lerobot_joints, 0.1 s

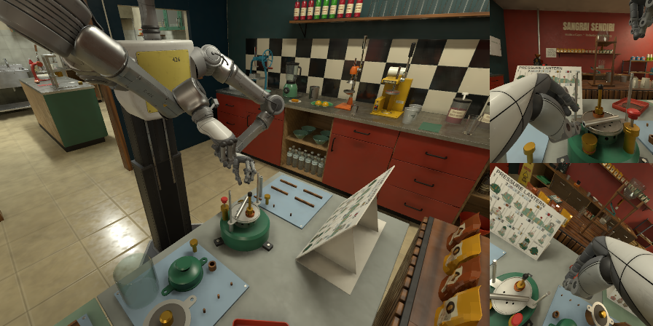R joints 103 50 -119 141 33 -72 131, 519 -78 351, 5 2 -100, 100 0 5, 0, tips 18 44 133, 18 58 135, 7 48 73, -11 44 65. L joints 36 48 -109 115 -58 -80 159, 435 90 169, 53 -55 -64, -85 -28 -45, 19, tips 16 -34 134, 26 -68 135, 7 -70 135, -11 -44 71. Torso joints 889. Base. Camera 980 -506 700, -59 65 -48, 74 67 0
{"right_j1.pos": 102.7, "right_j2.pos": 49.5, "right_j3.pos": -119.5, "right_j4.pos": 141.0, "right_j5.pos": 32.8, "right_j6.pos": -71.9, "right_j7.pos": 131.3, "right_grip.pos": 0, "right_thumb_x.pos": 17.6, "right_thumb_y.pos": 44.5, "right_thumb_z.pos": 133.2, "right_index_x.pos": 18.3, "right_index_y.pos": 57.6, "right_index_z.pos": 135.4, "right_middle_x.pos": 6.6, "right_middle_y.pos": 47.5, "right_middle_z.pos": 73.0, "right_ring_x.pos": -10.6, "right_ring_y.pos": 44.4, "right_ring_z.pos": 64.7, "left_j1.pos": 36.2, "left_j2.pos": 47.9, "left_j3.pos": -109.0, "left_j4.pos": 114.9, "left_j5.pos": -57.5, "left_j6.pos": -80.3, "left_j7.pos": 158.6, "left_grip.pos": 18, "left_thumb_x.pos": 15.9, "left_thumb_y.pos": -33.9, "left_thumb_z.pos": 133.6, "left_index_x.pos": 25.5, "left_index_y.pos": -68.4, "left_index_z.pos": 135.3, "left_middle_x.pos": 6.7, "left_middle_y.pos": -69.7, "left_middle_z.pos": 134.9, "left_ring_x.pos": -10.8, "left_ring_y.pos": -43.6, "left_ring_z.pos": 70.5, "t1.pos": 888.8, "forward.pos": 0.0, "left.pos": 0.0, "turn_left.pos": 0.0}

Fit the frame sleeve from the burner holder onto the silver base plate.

{"right_j1.pos": 102.6, "right_j2.pos": 49.5, "right_j3.pos": -119.5, "right_j4.pos": 141.0, "right_j5.pos": 32.7, "right_j6.pos": -71.9, "right_j7.pos": 131.4, "right_grip.pos": 0, "right_thumb_x.pos": 17.9, "right_thumb_y.pos": 46.6, "right_thumb_z.pos": 132.6, "right_index_x.pos": 18.5, "right_index_y.pos": 55.3, "right_index_z.pos": 135.1, "right_middle_x.pos": 6.8, "right_middle_y.pos": 47.6, "right_middle_z.pos": 72.8, "right_ring_x.pos": -10.6, "right_ring_y.pos": 44.4, "right_ring_z.pos": 64.8, "left_j1.pos": 36.6, "left_j2.pos": 44.7, "left_j3.pos": -108.0, "left_j4.pos": 110.0, "left_j5.pos": -56.4, "left_j6.pos": -79.3, "left_j7.pos": 160.2, "left_grip.pos": 22, "left_thumb_x.pos": 15.5, "left_thumb_y.pos": -30.2, "left_thumb_z.pos": 134.0, "left_index_x.pos": 25.6, "left_index_y.pos": -70.9, "left_index_z.pos": 135.4, "left_middle_x.pos": 6.7, "left_middle_y.pos": -70.9, "left_middle_z.pos": 135.2, "left_ring_x.pos": -10.8, "left_ring_y.pos": -43.6, "left_ring_z.pos": 71.8, "t1.pos": 889.4, "forward.pos": 0.0, "left.pos": 0.0, "turn_left.pos": 0.0}
